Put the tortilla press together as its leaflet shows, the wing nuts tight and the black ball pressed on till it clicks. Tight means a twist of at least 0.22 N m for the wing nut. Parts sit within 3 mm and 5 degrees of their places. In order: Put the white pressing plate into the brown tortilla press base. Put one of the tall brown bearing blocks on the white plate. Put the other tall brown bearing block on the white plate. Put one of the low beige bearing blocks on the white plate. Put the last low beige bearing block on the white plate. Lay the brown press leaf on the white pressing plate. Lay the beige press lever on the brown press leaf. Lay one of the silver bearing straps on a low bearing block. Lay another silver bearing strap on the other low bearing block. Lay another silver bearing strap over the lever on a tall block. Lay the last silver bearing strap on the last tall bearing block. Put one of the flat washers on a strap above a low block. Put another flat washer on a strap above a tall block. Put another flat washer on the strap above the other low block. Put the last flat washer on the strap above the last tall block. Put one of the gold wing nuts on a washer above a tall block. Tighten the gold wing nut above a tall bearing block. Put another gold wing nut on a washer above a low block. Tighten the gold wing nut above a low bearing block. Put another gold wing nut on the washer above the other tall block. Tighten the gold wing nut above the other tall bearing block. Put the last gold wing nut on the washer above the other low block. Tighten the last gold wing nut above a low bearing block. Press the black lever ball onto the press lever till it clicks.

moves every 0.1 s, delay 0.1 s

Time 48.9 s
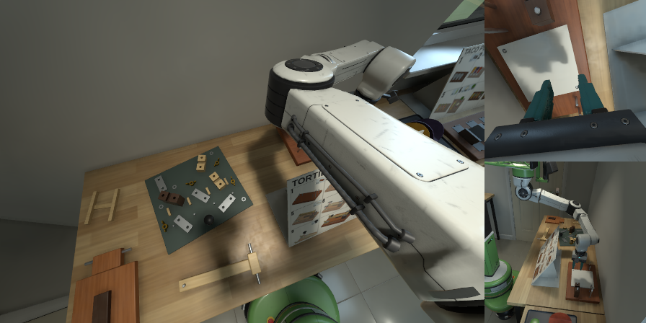C563 R589624347501600501521500402041e519549305 E483563

R446501478499504500500e453498473
R447500479499504500500e454496470
R448501479499504500500e457496468
R448501478499504500500e460495466
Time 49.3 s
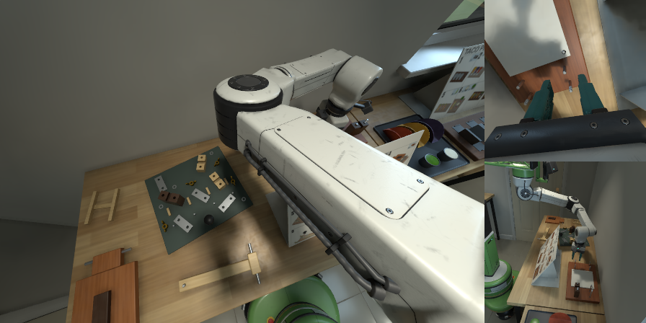C563 R567624338500600500515500401041e499548293 E483563

R447501478500504500500e462495463
R447501478500505501500e464494461
R447501479500505500500e468492461
R448501479499504500500
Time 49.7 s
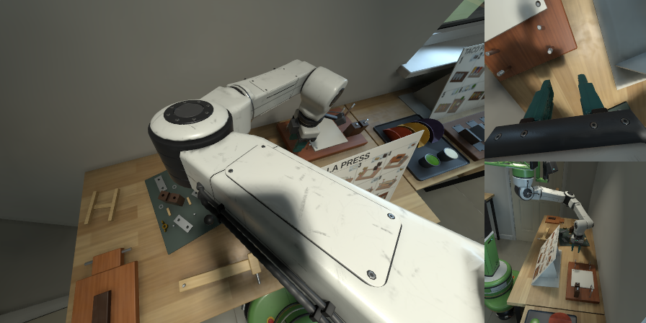C563 R544625329500600500509500400041e483546278 E483563

R447500479499504500500
R448500479500504500500e476492457
R447501478500504500500e479490457
R448501478500504501500e482490458
